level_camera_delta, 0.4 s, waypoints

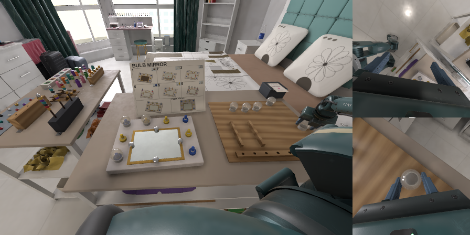R 670 492 489, 26 90 35, 78 2 -62, 51. L -413 242 28, 0 100 1, -50 -1 86, 110. Base. Head -26 42. Camera 1328, 0 67 74, 100 0 0

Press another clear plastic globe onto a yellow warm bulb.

R500493500500500501483 L500500500500500500500 B500500500
